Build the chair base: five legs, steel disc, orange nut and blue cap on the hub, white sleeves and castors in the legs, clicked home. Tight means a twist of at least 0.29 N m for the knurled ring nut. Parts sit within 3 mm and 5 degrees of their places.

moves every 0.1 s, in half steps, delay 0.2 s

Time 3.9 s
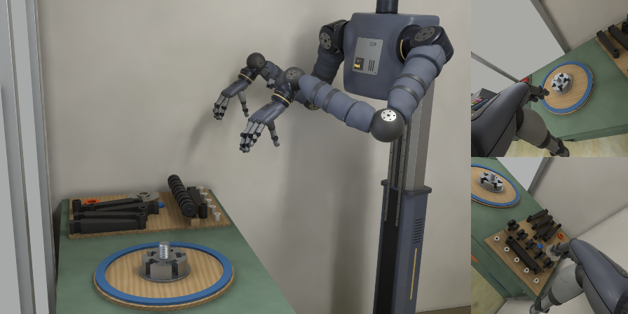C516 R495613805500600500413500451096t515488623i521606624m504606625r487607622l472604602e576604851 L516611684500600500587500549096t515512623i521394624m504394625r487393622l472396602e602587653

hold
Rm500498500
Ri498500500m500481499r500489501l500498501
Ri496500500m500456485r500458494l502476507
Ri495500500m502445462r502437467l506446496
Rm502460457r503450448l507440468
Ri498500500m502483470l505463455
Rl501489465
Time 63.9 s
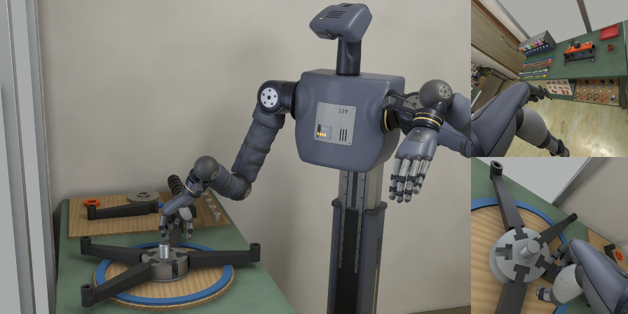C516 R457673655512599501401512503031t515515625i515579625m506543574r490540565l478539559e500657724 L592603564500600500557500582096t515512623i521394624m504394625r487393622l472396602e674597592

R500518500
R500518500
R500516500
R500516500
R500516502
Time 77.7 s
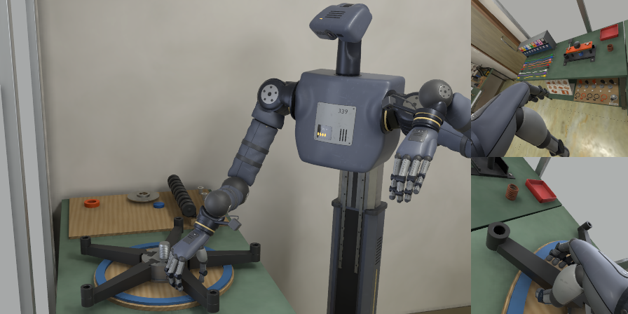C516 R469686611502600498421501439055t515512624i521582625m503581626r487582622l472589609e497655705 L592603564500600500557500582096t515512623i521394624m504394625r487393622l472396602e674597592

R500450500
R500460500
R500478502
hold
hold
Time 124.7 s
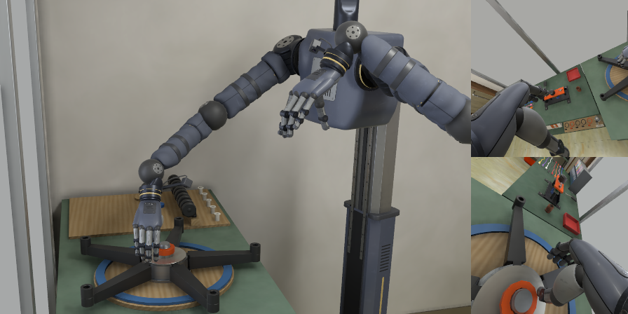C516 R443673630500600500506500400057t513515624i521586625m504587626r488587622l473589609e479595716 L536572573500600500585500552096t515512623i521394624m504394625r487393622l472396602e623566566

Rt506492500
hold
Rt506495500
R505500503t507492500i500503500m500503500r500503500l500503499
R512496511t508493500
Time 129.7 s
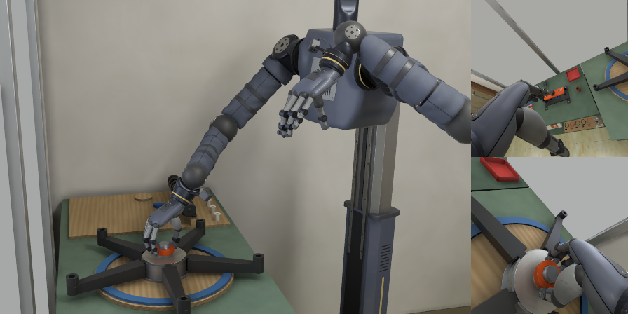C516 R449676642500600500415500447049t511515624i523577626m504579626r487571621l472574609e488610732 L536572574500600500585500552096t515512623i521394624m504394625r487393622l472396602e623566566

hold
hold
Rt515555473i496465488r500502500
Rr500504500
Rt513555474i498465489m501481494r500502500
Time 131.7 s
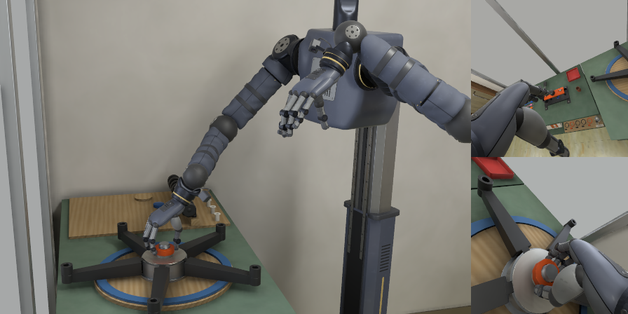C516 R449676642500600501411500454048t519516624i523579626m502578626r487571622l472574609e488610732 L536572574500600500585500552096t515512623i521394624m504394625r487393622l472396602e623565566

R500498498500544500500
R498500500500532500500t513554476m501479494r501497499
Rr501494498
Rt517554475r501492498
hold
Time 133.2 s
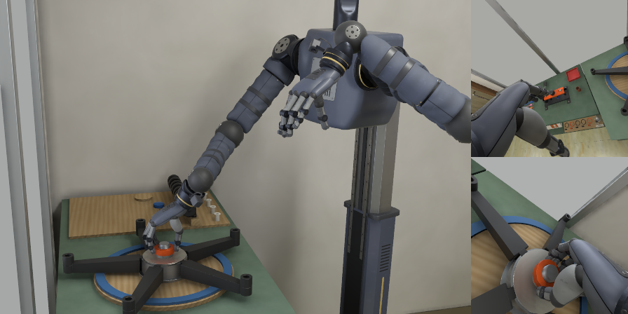C516 R449676642500600500401500486049t515515624i522579625m503579626r488570621l472574609e493613723 L536572574500600500585500552096t515512623i521394624m504394625r487393622l472396602e623566566

Rr500502501
Rr500503501
hold
hold
Rt509555475m502481494r501498499
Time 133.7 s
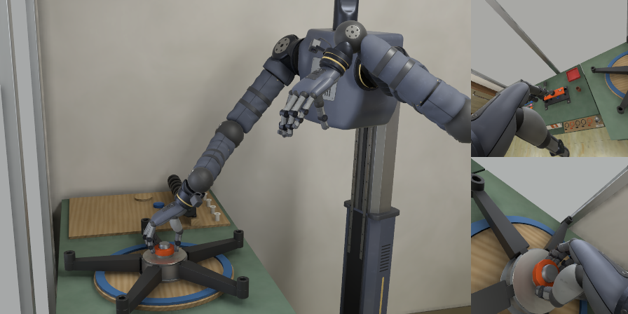C516 R448676642500600501401500486048t518515624i522579625m503578626r487571622l472574609e493613723 L536572574500600500585500552096t515512623i521394624m504394625r487393622l472396602e623566566

hold
hold
Rr500497499
hold
hold
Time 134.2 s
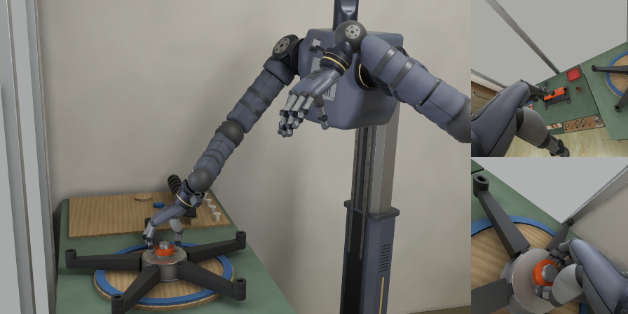C516 R448676643500600501401500487048t519515624i521579625m503578626r488570621l472574609e493613723 L536572574500600500585500552096t515512623i521394624m504394625r487393622l472396602e623566566

Rt506555475r500499500
hold
hold
Rt503544485i498473493m502486496r500501500
Rt501516498i499491499m501495499r500501500
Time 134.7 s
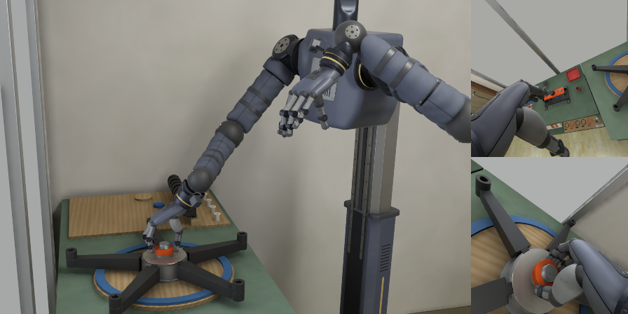C516 R448676643500600501401500487048t520515624i521579625m503578625r488569621l472574609e493613723 L536572574500600500585500552096t515512623i521394624m504394625r487393622l472396602e623566566

Rt500499500i500501500m500501500l500501500
Rt501498500i501502500m500502500r500502500l500503500
Rt501497500i500503500m500503500r500503500l500504500
Rt501497499i500503500m500504500r500504500l500505500
Rt498489499i500511500m501511500r500516500l500512500
Rt497491500i500509500m501512500r500519500l500512499
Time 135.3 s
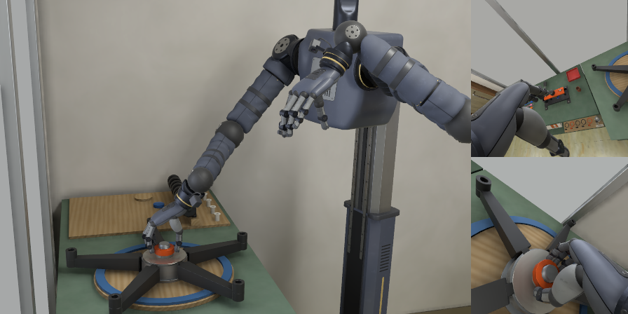C516 R448676642500600500401500488054t519512624i521582625m502580626r487571621l472576609e493613723 L536572574500600500585500552096t515512623i521394624m504394625r487393622l472396602e623566566

Rt496495501i500504500m501506500r500514500l500508499
Rt497501501i500498500m501498500r500504500
Rt498502500i500497500
Rt499502500
hold
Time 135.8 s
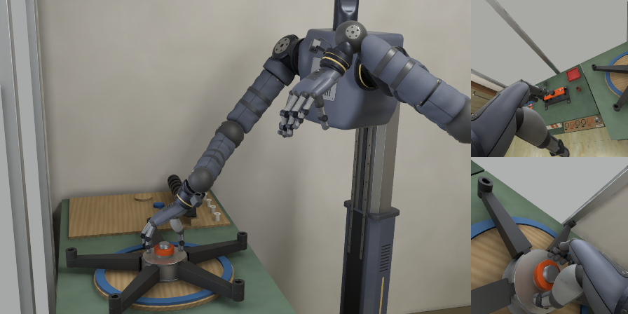C516 R449676642500600500401500487073t516503625i521590626m504591626r487590621l472590609e493613723 L536572574500600500585500552096t515512623i521394624m504394625r487393622l472396602e623566566

hold
R500496500
R500476502
R496456509
R480460545e477492548
R466474584e473492582
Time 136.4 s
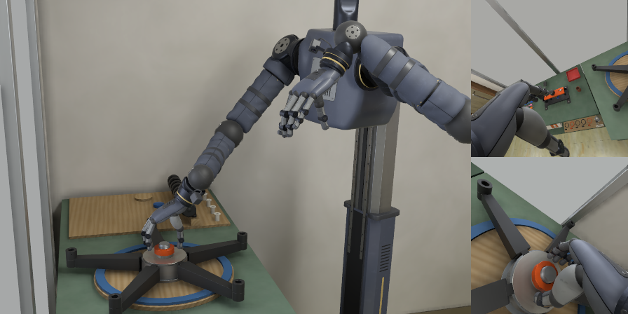C516 R448673642500600500401500487069t515505625i521588625m504589626r487589621l472590609e492612723 L536572574500600500585500552096t515512623i521394624m504394625r487393622l472396602e623566566

R457484613500502498500e478490604
R454488622e484484610
R456490625e490478611
R460490624e497472611
R464492625e501468608
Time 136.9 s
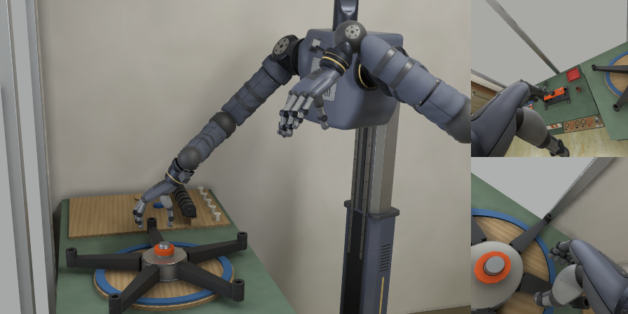C516 R438667668500600500401500488069t515505625i521588626m504589626r487589621l472590609e486610745 L536572574500600500585500552096t515512623i521394624m504394625r487393622l472396602e623566566

R467492628e506460605
R471496629500502500500e512454600
R473498629e515450595
R477500630e518446591
R481500631e520440584
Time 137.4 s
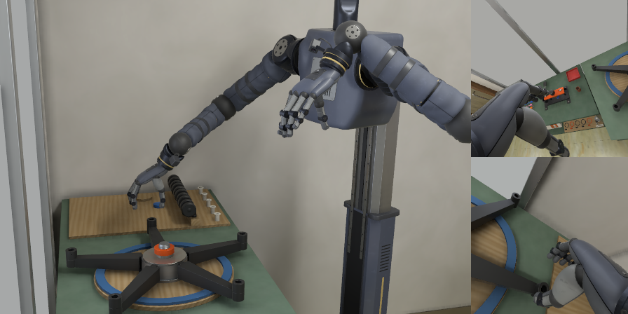C516 R428665702500600500401500489069t515505625i521588626m504589626r487589621l472590609e487600774 L536572574500600500585500552096t515512623i521394624m504394625r487393622l472396602e623565566

R487504631e522436576
R492508630500502500500e522434568
R495510631
R501514632
R506522630
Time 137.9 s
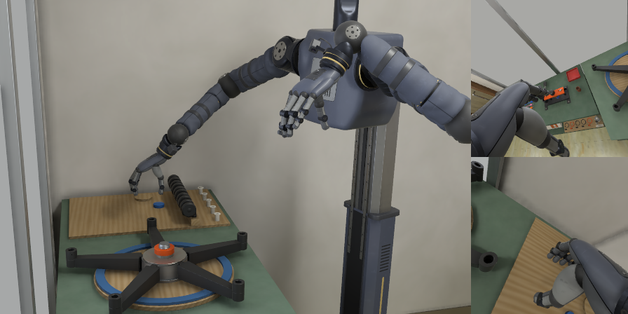C516 R423666738500600500401500490069t515505625i521588626m504589626r487589621l472590609e492583796 L536572574500600500585500552096t515512623i521394624m504394625r487393622l472396602e623566566

R511530627
R515544617500502500500
R517556603
R513560569
R508552535
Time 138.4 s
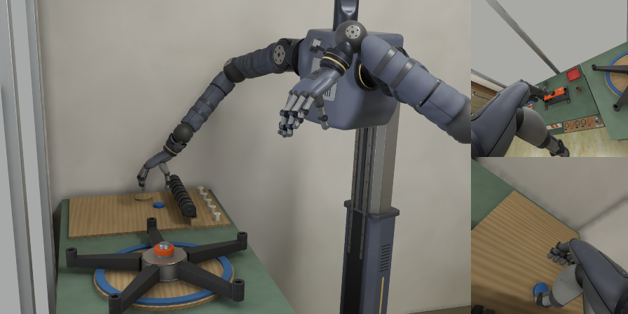C516 R425673769500600500400500490069t515505625i521588626m504589626r487589621l472590609e497570806 L536572574500600500585500552096t515512623i521394624m504394625r487393622l472396602e623566566

R503532511
hold
hold
hold
R498522500t500503500i500496500m500496500r500495500l500495500
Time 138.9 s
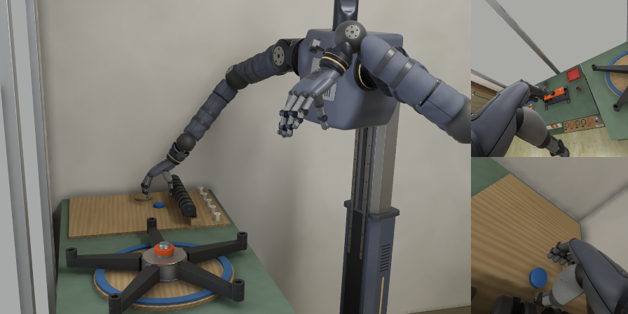C516 R427684779500600500400500491069t515505625i521588626m504589626r487589621l472590609e499577805 L536572574500600500585500552096t515512623i521394624m504394625r487393622l472396602e623566566

R498542500m500495500l500494500
R499544498t500503500i500495500m500495500r500495500l500495500
R498530500t500503500i500496500m500496500r500496500
R500516500t500503500
Rt500503500
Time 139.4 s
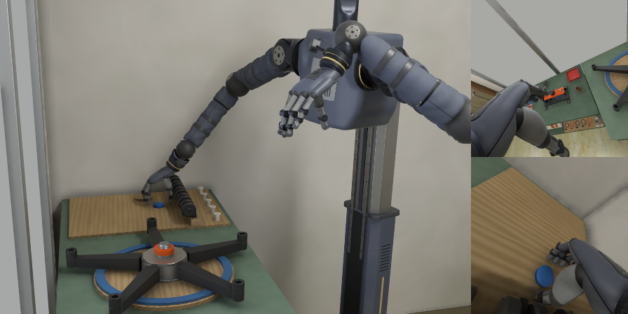C516 R426690779500600500400500491062t515508625i521584625m504584626r487585621l472584609e500583802 L536572574500600500585500552096t515512623i521394624m504394625r487393622l472396602e623566566

Rt500503500i500498500m500498499
Rt501514498i500492499m500495498
Rt500504500i500496500m500496500r500496500l500496500
Rt500504500i500495500m500496500r500495500l500495500
Rt499502501i500496501m500496501r500495500l500495500
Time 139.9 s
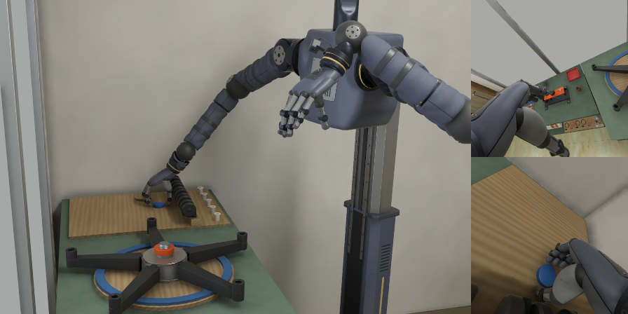C516 R426693779500600500400500491045t516518624i521577625m504578624r487582621l472584609e500585801 L536572574500600500585500552096t515512623i521394624m504394625r487393622l472396602e623566566

Ri500495500m500495500r500495500l500495500
Rt500504500i500495500m500495500r500495500l500495500
Rt500502500i500494500m500495500r500495500l500495500
Rt500506499i500497500m500499500r500493500l500493500
Rt501521495i500491498m500496499
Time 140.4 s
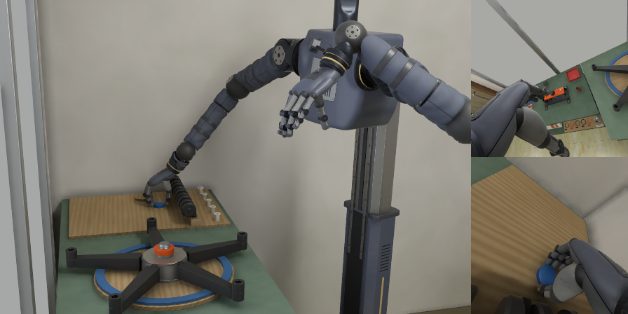C516 R426693779500600500400500491038t515519625i521572626m504573625r487574621l472576609e500585801 L536572574500600500585500552096t515512623i521394624m504394625r487393622l472396602e623566566

Rt503533489i499485495m500493497
Rt504535487i499482494m500490496
R500496500t504534488i499479494m500487496r500499500l500499500
R500474500t503532489m501486496r500498500l500498500
R501446494
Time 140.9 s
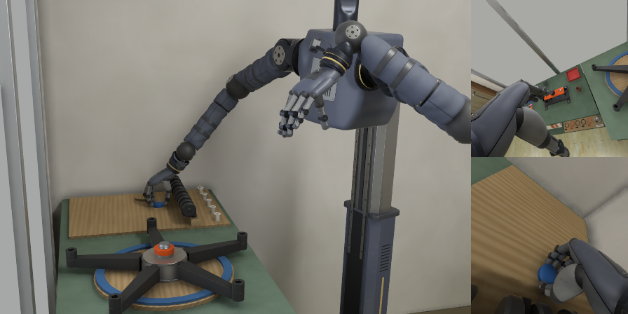C516 R426692779500600500400500491033t515525624i521572626m503574625r487567621l472569609e500585802 L536572574500600500585500552096t515512623i521394624m504394625r487393622l472396602e623566566

R505420472500498500500t503533488
R509406442
R512414414500496500500
R517432393500494500500
R518450381500494500500e486502490
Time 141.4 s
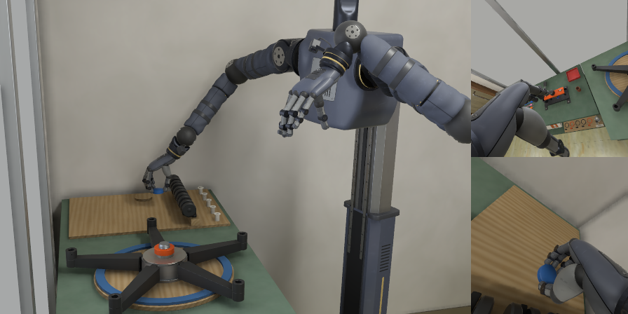C516 R428674770500600500401500489033t515524624i522571626m504573626r488565621l472567609e499572807 L536572574500600500585500552096t515512623i521394624m504394625r487393622l472396602e623566566

R517462378498494500500
R518474374499494498500
R518482373500494498500
R519484371500494500500
R519488371500494500500
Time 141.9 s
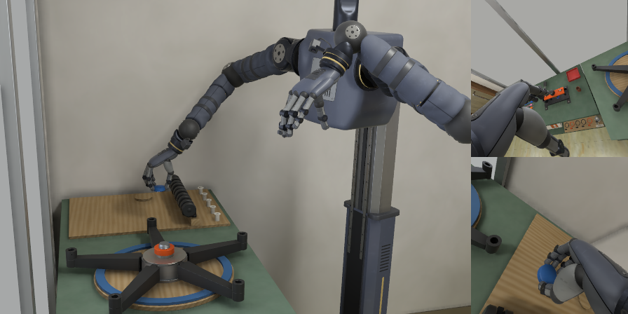C516 R433663737500600500401500484033t515524624i522571626m504573626r488565621l472567609e496574804 L536572574500600500585500552096t515512623i521394624m504394625r487393622l472396602e623566566

R519494371500494500500
R519496371500494500500e476570415
R516498372498494500500e476562407
R516502372500494500500e480558400
R521506371500494500500e484552393
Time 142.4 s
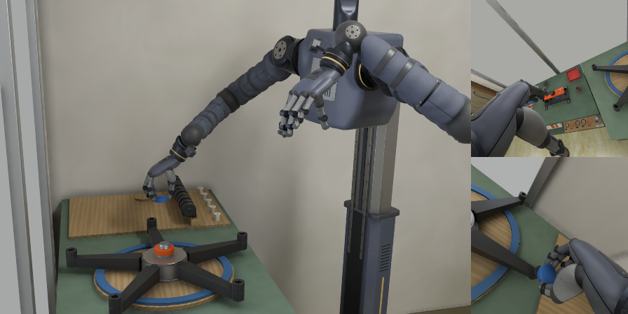C516 R439660702500600500402500479033t515524624i522571626m504573626r488565621l472567609e491595785 L536572574500600500585500552096t515512623i521394624m504394625r487393622l472396602e623566566

R519506371e487544389
R518508373500496502500e492536386
R518510373500494502500e496526386
R520512375500494500500
R518514383498494500500
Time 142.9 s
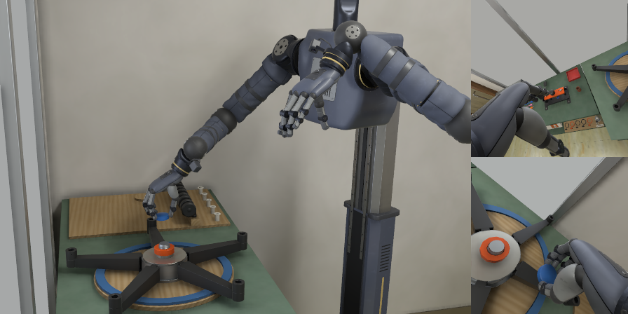C516 R444662671500600500403500475033t515524624i522571626m504573626r488565621l472567609e487608756 L536572574500600500585500552096t515512623i521394624m504394625r487393622l472396602e623566566

R513514408500496500500
R510512438500498500500
R505508470
R502504492
hold
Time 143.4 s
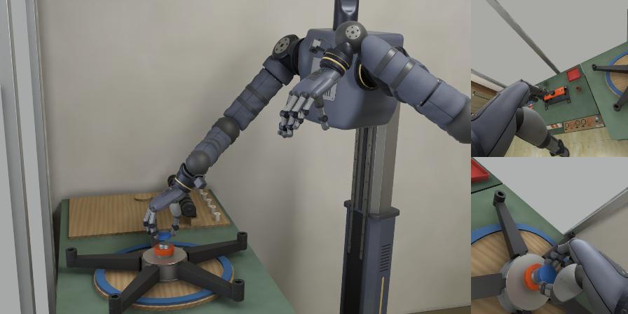C516 R449665643501600501404501470033t515524624i522571626m504573626r488565621l472567609e489611730 L536572574500600500585500552096t515512623i521394624m504394625r487393622l472396602e623565566

hold
hold
hold
R500508500499500504500
R502516500500498506500
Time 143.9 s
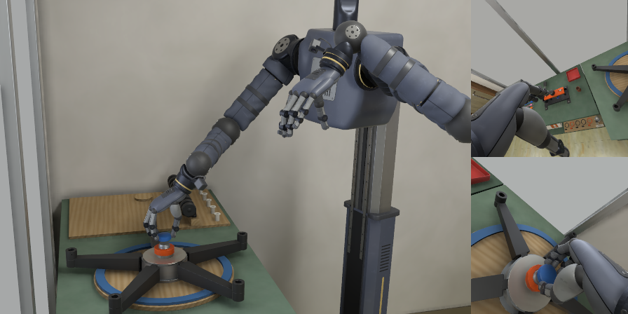C516 R449666642501600501405501470033t515524624i522571626m504573626r488565621l472567609e490611729 L536572574500600500585500552096t515512623i521394624m504394625r487393622l472396602e623565566

R502518499
R500514500500500502500
R500514500
R500512500
R502508500
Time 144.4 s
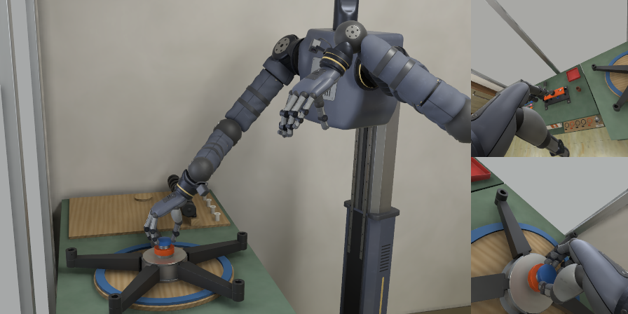C516 R449669642498600501405498470033t515524624i522571626m504573626r488565621l472567609e491612728 L536572574500600500585500552096t515512623i521394624m504394625r487393622l472396602e623565566

hold
hold
R500502500
Rt503525493i498484496m501489497
Rt501509498i499494499m500496499
Rt500499500i500501500m500501500r500501500l500501500
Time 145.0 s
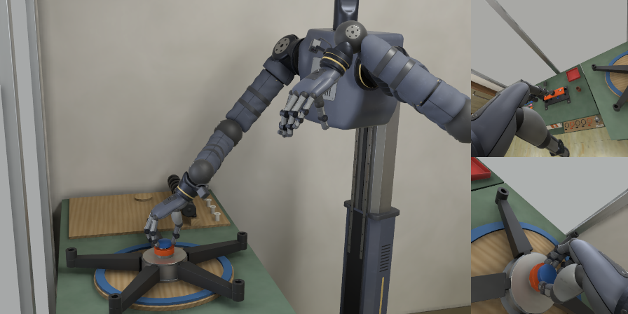C516 R449671642497600500405498470033t515524624i522571626m504573626r488565621l472567609e492613728 L536572574500600500585500552096t515512623i521394624m504394625r487393622l472396602e623565566

Rt500498500i501502500m500502500r500503500l500503500
Rt500498500i501503500m500503500r500504500l500504500
Rt500497500i500504500m500504500r500505500l500505500
Rt500492500i500506500m500507500r500511500l500511500
Rt500494500i499504500m500503500
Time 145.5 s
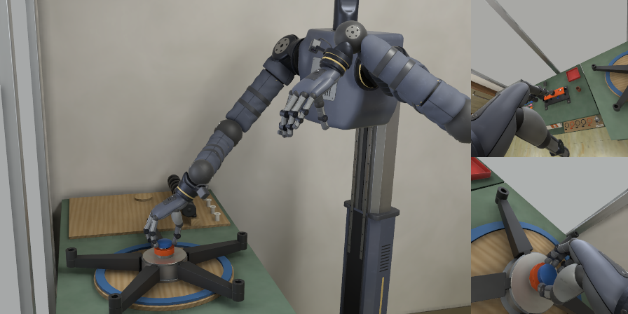C516 R449671642497600500405498470039t515521624i522574626m504576626r487568621l472570609e492613728 L536572574500600500585500552096t515512623i521394624m504394625r487393622l472396602e623565566

Rt500497500m500499500
Ri499500499
R500496500
R506482501e490494506
R511470505
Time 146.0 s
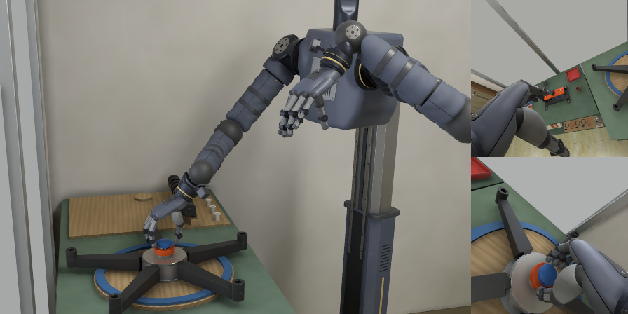C516 R449671642497600500405498470049t515515624i521578625m504578626r487579621l472580609e492613728 L536572574500600500585500552096t515512623i521394624m504394625r487393622l472396602e623565566

R526478511499500498500
R537494516499500496500
R528508511
R512516503500500498500
R502520500
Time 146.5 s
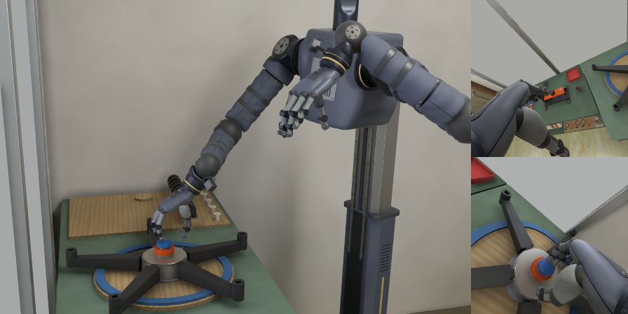C516 R455667644499600500405499470048t515515624i521578625m504578626r487579621l472580609e491613732 L536572574500600500585500552096t515512623i521394624m504394625r487393622l472396602e623566566

R502524500
R504532501
R504536501i500501501m500502501
R505536503i501502501m501503501
R505536503m501504502
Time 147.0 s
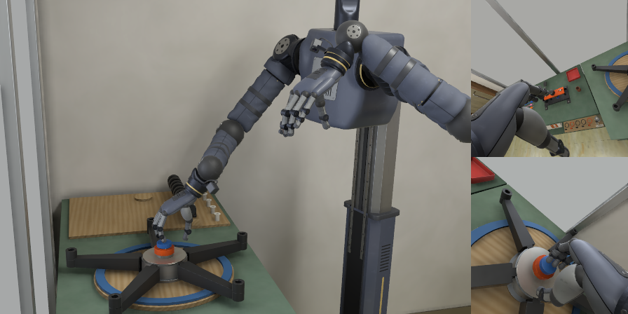C516 R455669644498600499405497470047t515515624i521577624m504576624r487579621l472580609e493614732 L536572574500600500585500552096t515512623i521394624m504394625r487393622l472396602e623565566

Ri501502502m501504502
Ri501503502
R504532501t500505500i501498501m501499502r500496500l501495500
R503514503i500496500m500497501r500495500
R505494505t500505500i500495500m500496501r500495500l500495500
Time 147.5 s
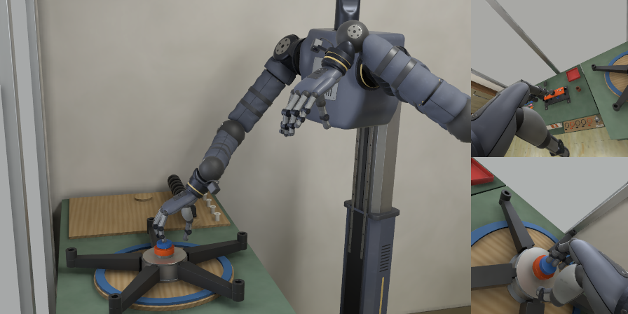C516 R455669644496600497405495470047t515515624i521577625m504577625r487579621l472580609e493614732 L537572575500600500585500552096t515512623i521394624m504394625r487393622l472396602e623565566

R509482529504498493500t500504500m500495500r500496500
R518476558502496499500t500501500i501500500m500499500e490494562
R528484592504494501500t501509498i500496499m500498499e495492592
R535496614503492503500t500501500i500499500m500498500e504492613
R535506620503492503500t501510498i500494499m500496499e512486621
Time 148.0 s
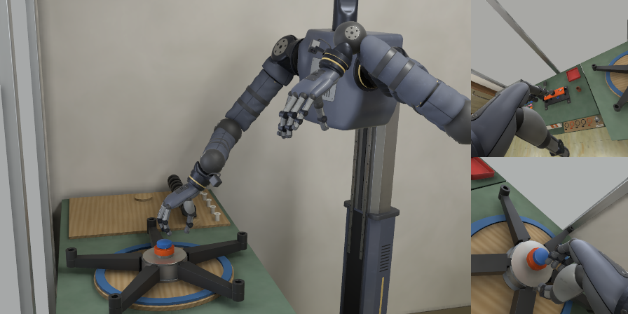C516 R458665652498600500405498468037t515521624i521573625m504574625r487572621l472574609e492614739 L536572573500600500585500552096t515512623i521394624m504394625r487393622l472396602e623566566

R534510618503494503500t499497501i500501501m500501500e517476618
R534510618505494503500m500500501e520464615
R536510619505492503500m500501500e521456613
R536512619503492503500e522446607
R535512620503494503500t500499500e522436601
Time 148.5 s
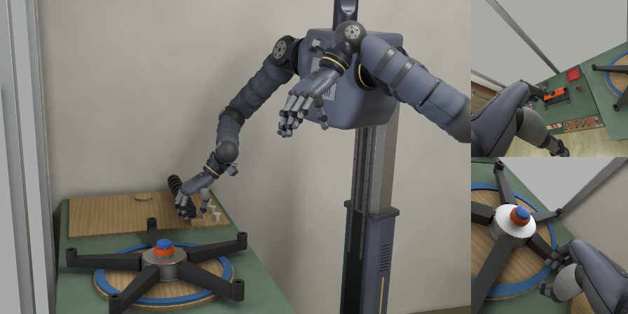C516 R467667686494600504408496462033t515524624i521571626m504572626r487572621l472574609e494609771 L536572574500600500585500552096t515512623i521394624m504394625r487393622l472396602e623565566

R535514620503494503500e522428590
R536518619503494505500e522424582
R534520616505492505500
R534522616505492503500
R533526612503494503500
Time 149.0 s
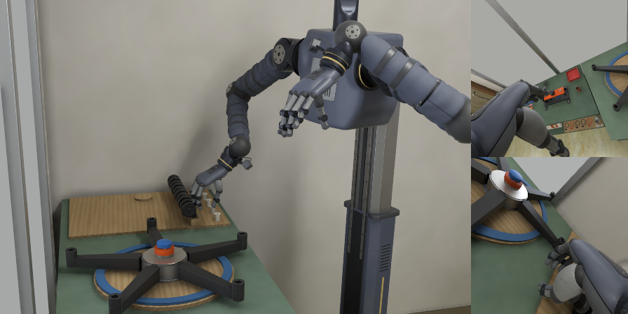C516 R475670715490599506410494456034t515522624i521571626m504572625r487572621l472574609e500591798 L536572574500600500585500552096t515512623i521394624m504394625r487393622l472396602e623566566

R531532605503496503500
R523536578501496502500
R515534547501496502500
R505520522
hold
